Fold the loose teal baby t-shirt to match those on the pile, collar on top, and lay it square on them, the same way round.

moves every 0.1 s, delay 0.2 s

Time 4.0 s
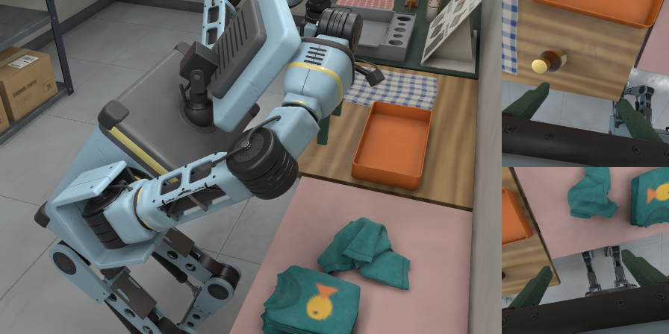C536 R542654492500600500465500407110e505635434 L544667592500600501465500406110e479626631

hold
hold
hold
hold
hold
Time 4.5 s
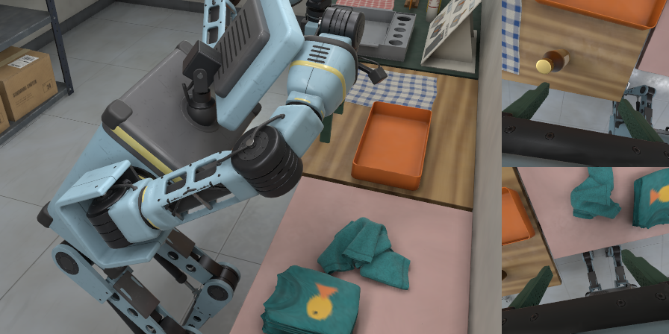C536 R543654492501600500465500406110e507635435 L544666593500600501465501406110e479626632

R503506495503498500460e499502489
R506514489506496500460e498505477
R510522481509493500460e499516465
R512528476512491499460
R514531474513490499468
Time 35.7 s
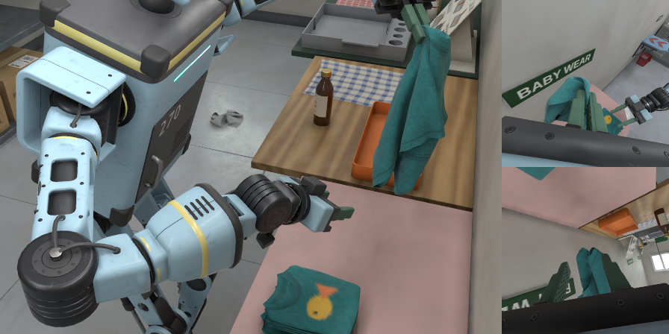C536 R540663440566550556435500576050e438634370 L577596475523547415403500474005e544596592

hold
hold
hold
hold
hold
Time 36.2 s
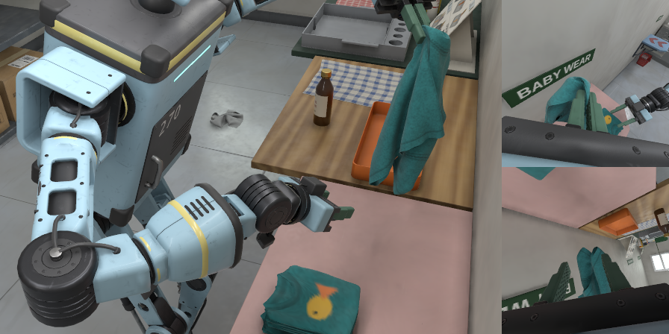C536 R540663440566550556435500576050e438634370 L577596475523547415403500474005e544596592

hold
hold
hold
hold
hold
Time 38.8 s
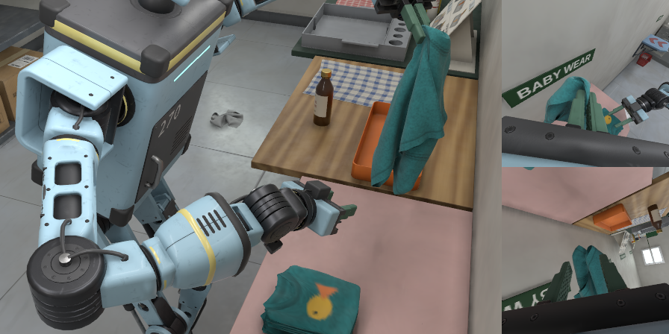C536 R543665443564542564430498571044e440637370 L577596475523547415403500474005e544596592

R512505510509492493500
R511504511509491493500
R511504511510491493500
R512504510510491493500
R512505511509491493500
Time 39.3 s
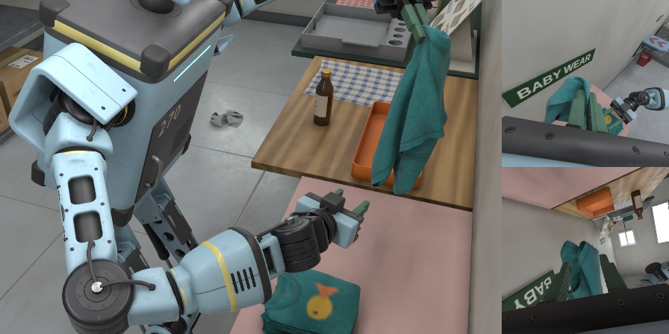C536 R549667449556521580418496558044e446654376 L577596475523547415403500474005e544596592

R511505511509492493500
R511505511510492493500
R511505510509492493500
R509504509507493494500
R506503507505495496500
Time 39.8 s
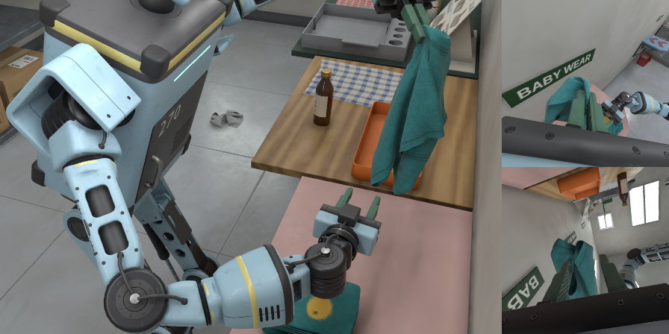C536 R555670454543499590410498543044e455670389 L577596475523547415403500474005e544596592

R503501503503498498500
hold
R500500500
hold
hold
R503500505
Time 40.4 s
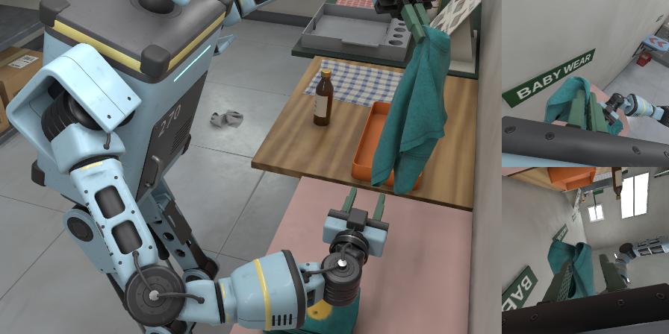C536 R558671456537491592407501537044e461674396 L577596475523547415403500474005e544596592

R505499510
R508499516
R510498520500500501500e512498507
R511498522e514497508
R510498521
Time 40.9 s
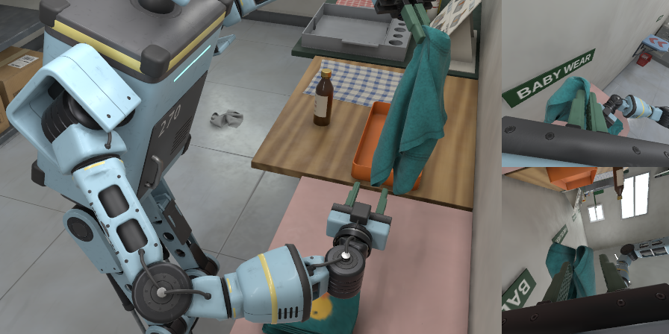C536 R560670462537491592407500537044e463675398 L577596475523547415403500474005e544596592

R508499517
R506499511
R503499506
R501500502
hold
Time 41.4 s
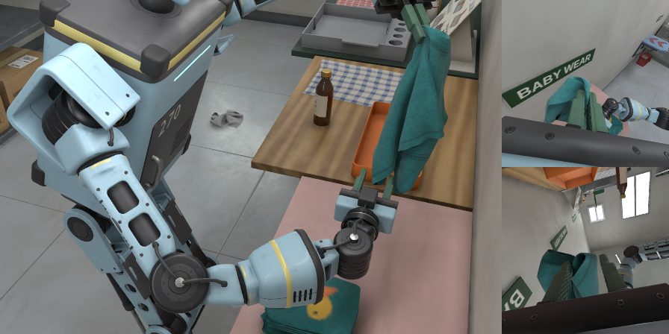C536 R565670471537491592407500537044e469674402 L577596475523547415403500474005e544596592

hold
hold
hold
hold
hold
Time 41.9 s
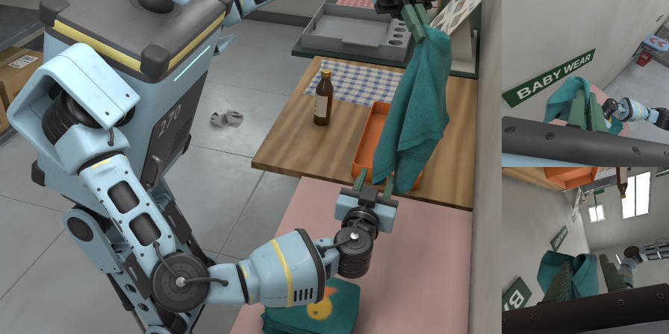C536 R565670471537491592407500537044e470674402 L577596475523547415403500474005e544596592

hold
hold
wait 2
R500500500500500500460
R500499500500500500460
R499499500500500500464
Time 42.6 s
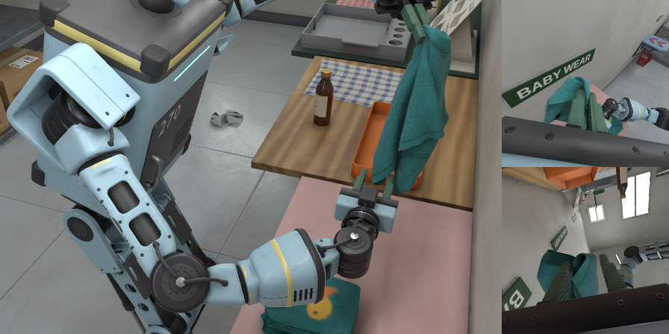C536 R565670471537491592407500537044e470674402 L577596475523547415403500474005e544596592

hold
hold
hold
hold
hold
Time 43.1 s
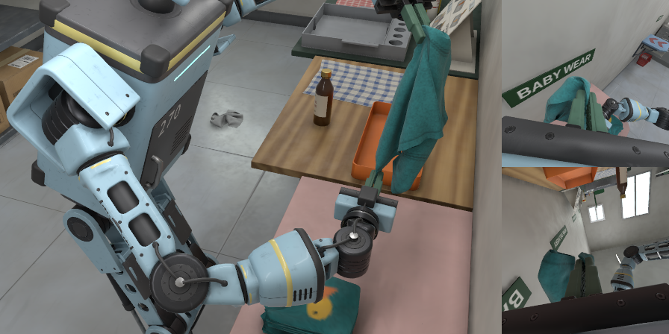C536 R565669471537491592407500537003e470674402 L577596475523547415403500474005e544596592

R500499500
R499499500
hold
hold
R500500500
hold
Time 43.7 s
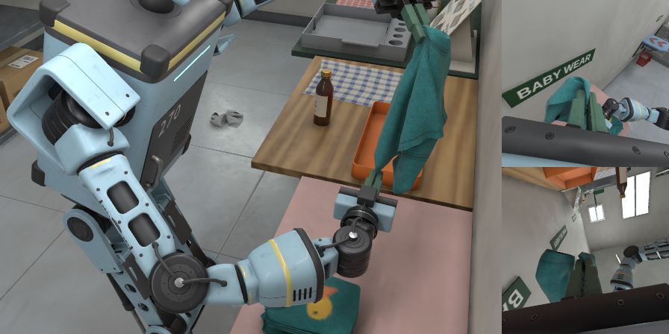C536 R564669471537491592407500537003e469674402 L577596475523547415403500474005e544596592

hold
hold
hold
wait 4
R499496496497500501500 L502503505
R497491492493501502500 L503507510499501500500
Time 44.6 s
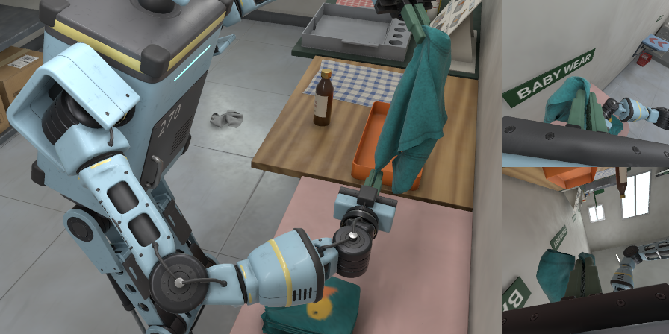C536 R564669471537491592407500537003e469674402 L577596475523547415403500474005e544596592

R495486488489502503500 L505511516499502500500
R494483485486502504500 L506514519499502500500
R494481483485503505500 L506516520498502500500
R494482484485503505500 L505517520498503500500e497515518
R495481485485503504500 L505517519499503500500e496515518
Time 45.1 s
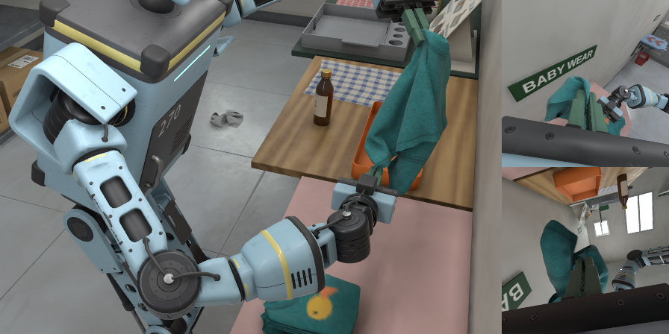C536 R562662465540510591408502540003e468664392 L579602482521545413403500477005e544601597

R495481486485502504500 L504517517499503500500e496515516
R496481488485503505500 L503518515498503500500e496514514
R496481489485503505500 L502518513498503500500e496513513
R497480492485503505500 L501518510499502500500e497513510
R498480494485503504500 L500519508499502500500
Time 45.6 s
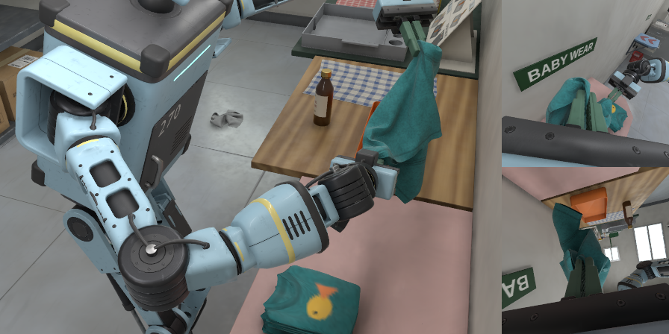C536 R560652457543538582411506545003e466643382 L581611492516542411402500482005e541610607

R500479496485503503500 L499518505498503500500
R500481499484503502500 L498520503498503500500
R501480500484503501500 L498520501499503500500
R501480500485504500500 L497520501499503500500
R501480499485504499500 L496520501499502500500
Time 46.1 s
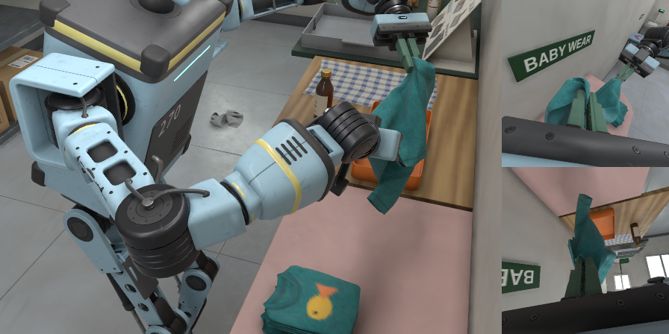C536 R559641455545562565413514547003e469624381 L581622495512540409401500487005e540617611

R501479500484504499500 L496521502498502500500
R501479500484504500500 L496522502498503500500
R501479500484503500500 L496522502499503500500e498510504
R502480499484503499500e507469515 L495521502499502500500e497508504
R502479499485504499500 L494523502499502500500e497512504
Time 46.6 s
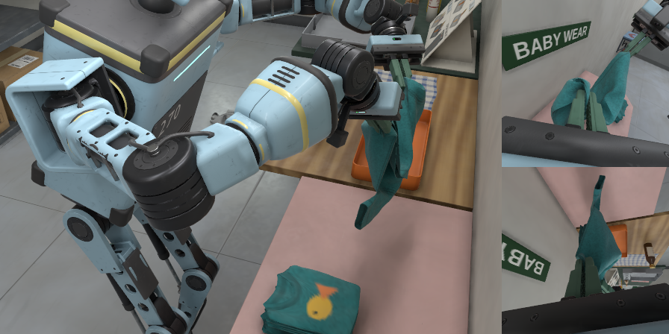C536 R560630455549577541417528547003e474607386 L579634496507537408400500492005e539625613

R502477500485504499500 L494523502499503500500e497514503
R502480500484503500500 L495525502499503500500e497515503
R502478499484503500500 L496522502498503500500e497513503
R502480499485504500500 L495524502
R501484500488503499500 L495519502499502500500
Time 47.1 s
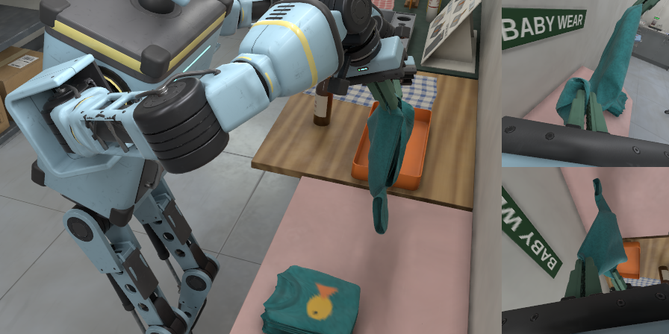C536 R561618454551585513420542542003e478592395 L576646497503535407400500497005e538631615

R501487500491502499500 L496513501
L498508500500501500500
R500498499
hold
L500500500
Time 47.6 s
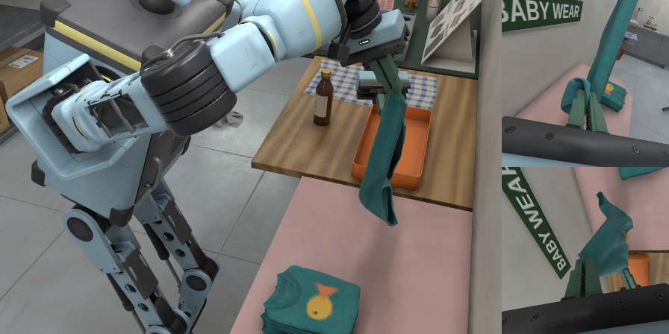C536 R561611454552585497422549538003e480583404 L574654497500534406400500500005e536636616

hold
hold
hold
hold
hold
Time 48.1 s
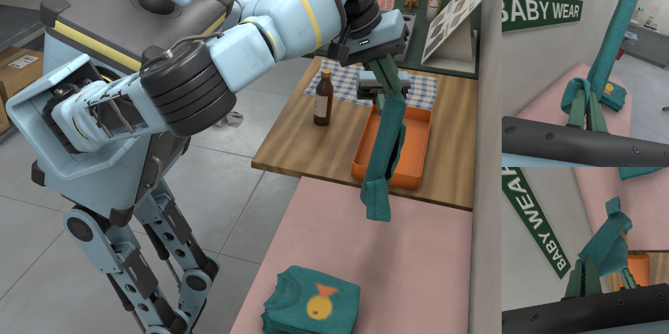C536 R561611454552585497422549538003e480583403 L574654497500534406400500500005e536636616

hold
hold
hold
hold
hold
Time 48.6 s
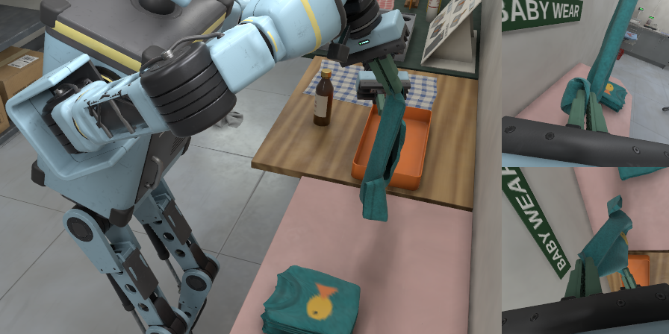C536 R561611454552585497422549538003e480583403 L574654497500534406400500500005e536636616

hold
hold
hold
hold
hold
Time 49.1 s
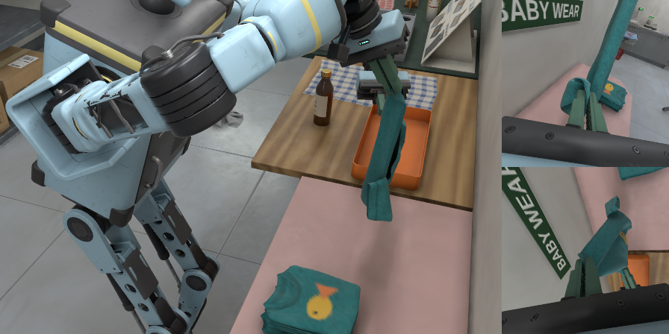C536 R561611454552585497422549538003e480583403 L574654497500534406400500500005e536636616

hold
hold
hold
L500500500500501500540
L500500500500501500540
L500501501500502500540
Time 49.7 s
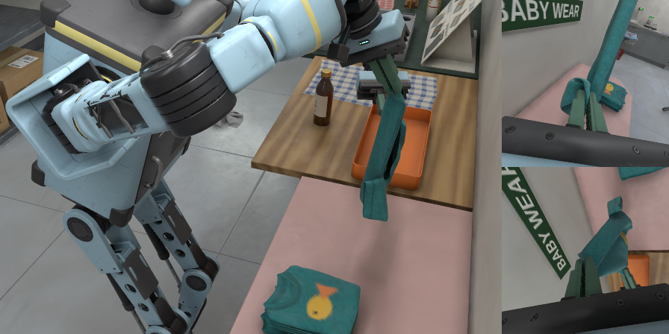C536 R561611454552585497422549538003e480583403 L574654497500534406400500500005e536636616

L501501503500504500529
L501501504500506500500
L501501506500506500500
L501502508500505500500
L502501510500505500500
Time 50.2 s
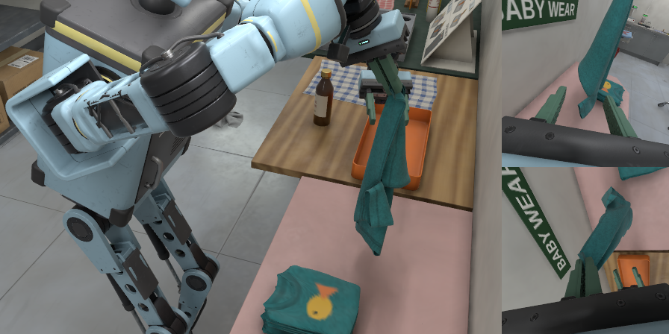C536 R561611454552585497422549538003e480583403 L574654499495534406400500506060e537638615

L502502512500506500500
L503502512500506500500
L502501507
L500500502
R500500500
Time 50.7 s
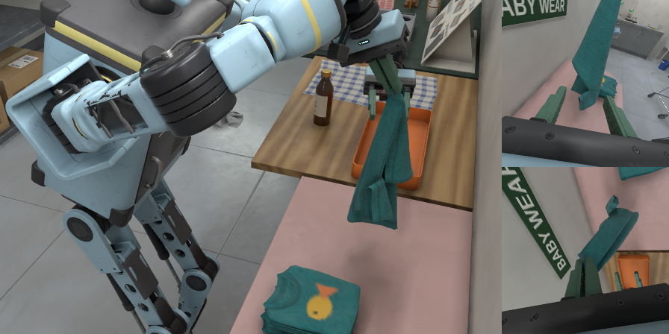C536 R561611454552585497422549538003e480583403 L575655504485534407401500516060e536640615

hold
hold
hold
hold
hold
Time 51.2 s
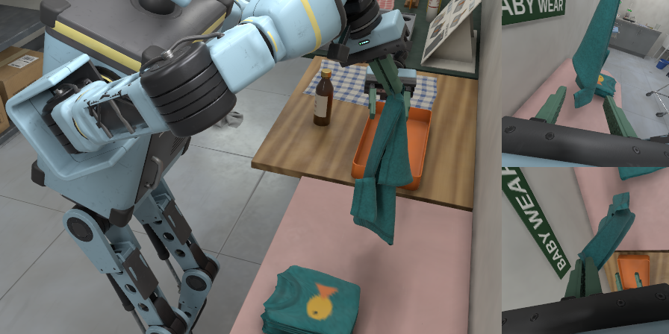C536 R561611454552585497422549538003e480583403 L575655505484534407401500517060e536640615

hold
hold
hold
hold
hold
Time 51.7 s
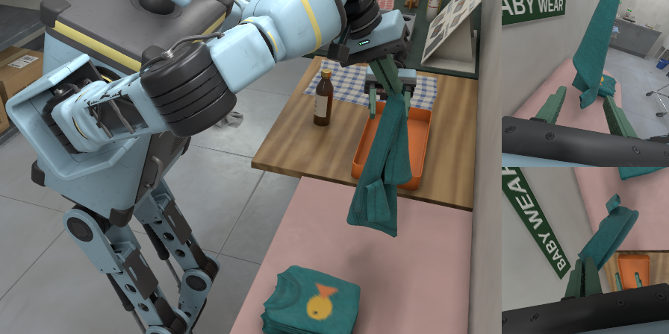C536 R561611454552585497422549538003e480583403 L575655505484534407401500517060e536640615

hold
hold
hold
hold
hold
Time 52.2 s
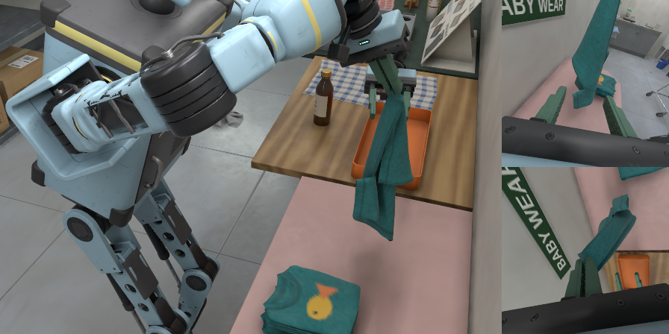C536 R561611454552585497422549538003e480583403 L575655505484534407401500517060e536640615

hold
hold
hold
hold
hold
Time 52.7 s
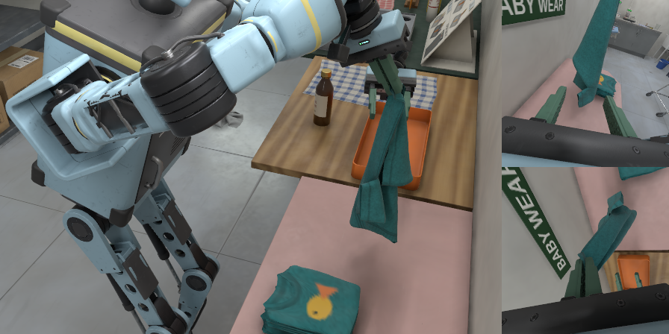C536 R561611454552585497422549538003e480583403 L575655505484534407401500517060e536640615

hold
hold
hold
hold
hold
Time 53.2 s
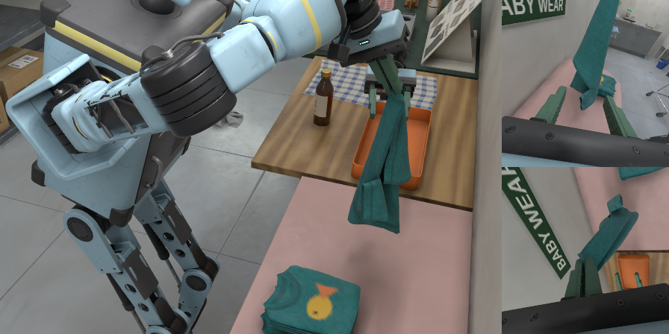C536 R561611454552585497422549538003e480583403 L575655505484534407401500517060e536640615

hold
hold
hold
hold
hold
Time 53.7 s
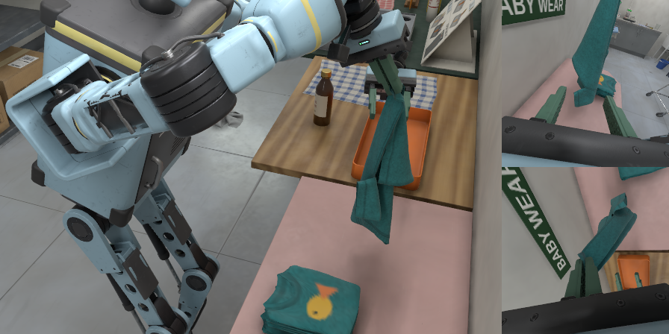C536 R561611454552585497422549538003e480583403 L575655505484534407401500517060e536640615

hold
hold
hold
hold
hold
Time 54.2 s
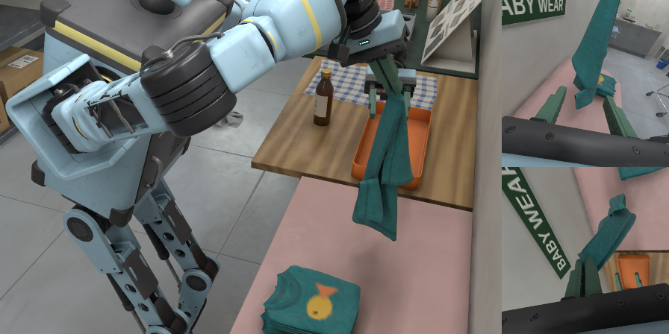C536 R561611454552585497422549538003e480583403 L575655505484534407401500517060e536640615

hold
hold
hold
hold
hold
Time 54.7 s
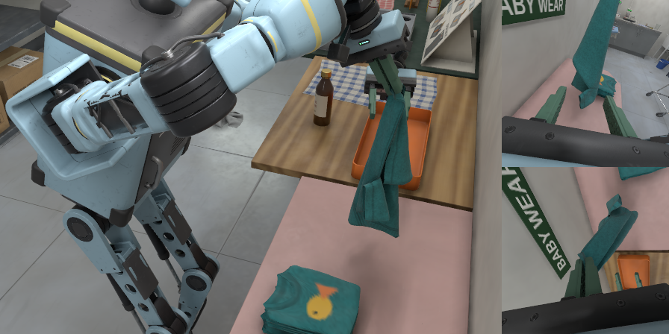C536 R561611454552585497422549538003e480583403 L575655505484534407401500517060e536640615

hold
hold
hold
hold
hold
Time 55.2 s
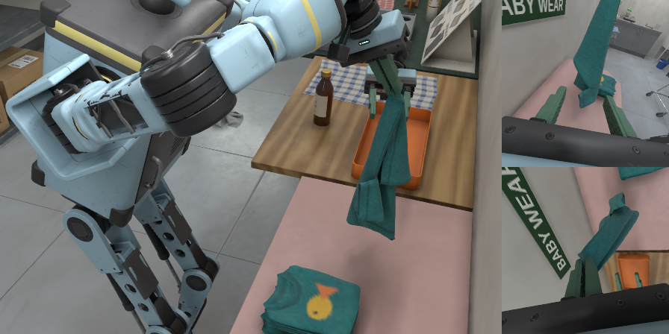C536 R561611454552585497422549538003e480583403 L575655505484534407401500517060e536640615

hold
hold
hold
hold
hold
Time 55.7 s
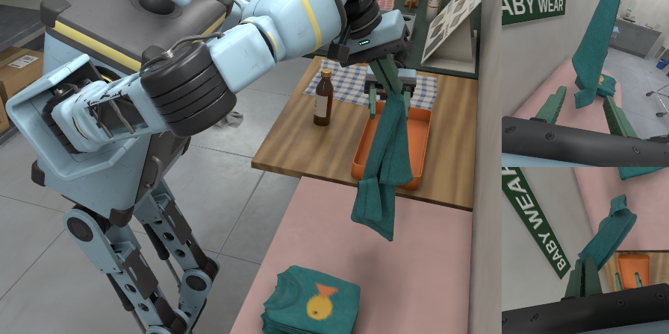C536 R561611454552585497422549538003e480583403 L575655505484534407401500517060e536640615

hold
hold
hold
hold
hold
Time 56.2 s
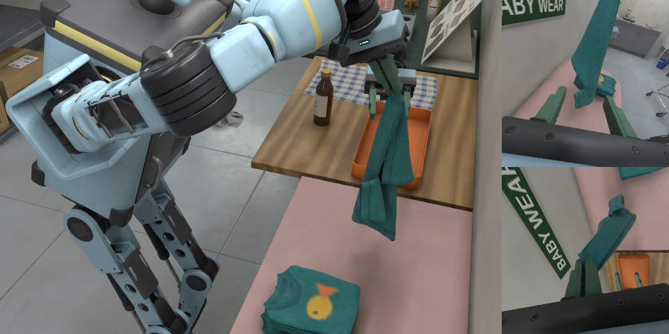C536 R561611454552585497422549538003e480583403 L575655505484534407401500517060e536640615

hold
hold
hold
hold
hold
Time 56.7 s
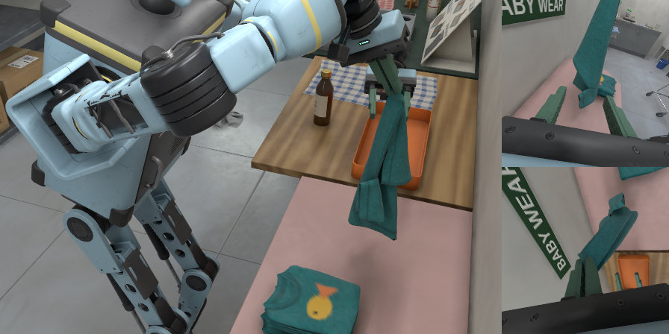C536 R561611454552585497422549538003e480583403 L575655505484534407401500517060e536640615

R500500500496498499500
R500500500493495499500
R500499501489493499500
R500498501486491499500
R500498501485490498500
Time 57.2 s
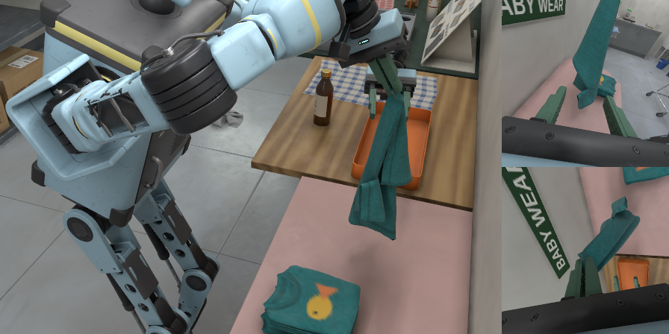C536 R561611454553585494420552531003e480583404 L575655505484534407401500517060e536640615

R500499501485490498500
R500499501485490499500
R500498501484490499500
R500499501485490498500
R499499501485490498500
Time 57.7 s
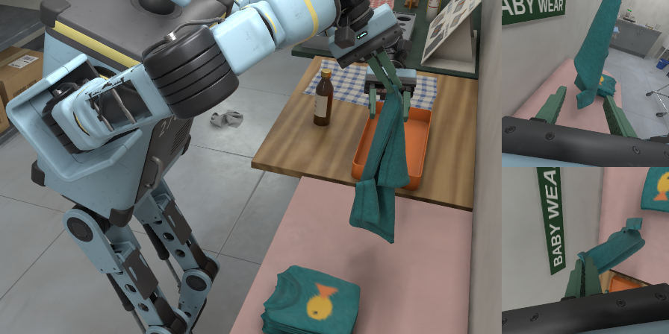C536 R561611455557579480419558499003e480579408 L575655505484534407401500517060e536640615

R499498500485490499500
R500498501485490499500e497491506
R500499501485490499500
R499498502485490498500
R499498501485490498500
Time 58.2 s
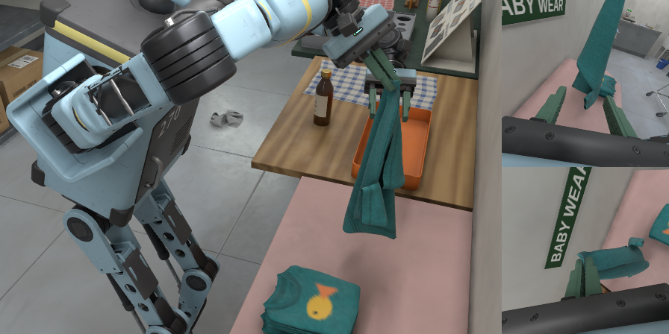C536 R561610455564571470424556467003e480576411 L575655505484534407401500517060e536640615

R500498501485489499500
R500498501485490499500
R499498501484490498500
R499498502484490498500
R499498502485490499500
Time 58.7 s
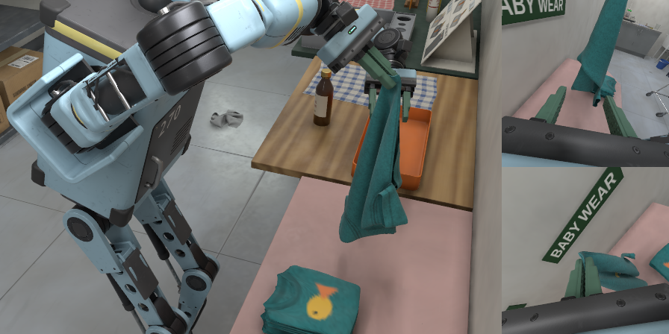C536 R561609456572559464434544439003e478573412 L575655505484534407401500517060e536640615

R499498502486490499500
R499498501485490498500
R499498501485490498500
R499497501485490499500
R499497501485490499500
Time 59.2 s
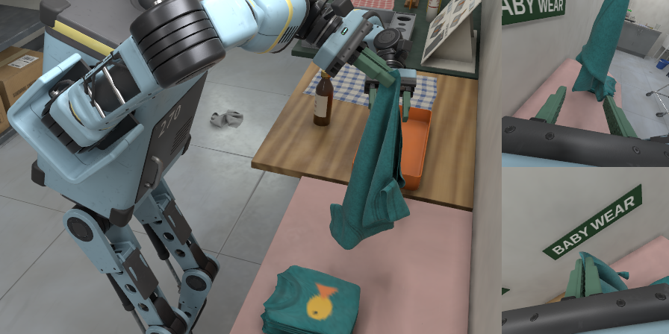C536 R560608457581546464449525418003e476571412 L575655505484534407401500517060e536640615

R499498501485489498500
R499498501488488498500
R499497501491487497500
R500498501496485496500e487504481
R499498502500483496500
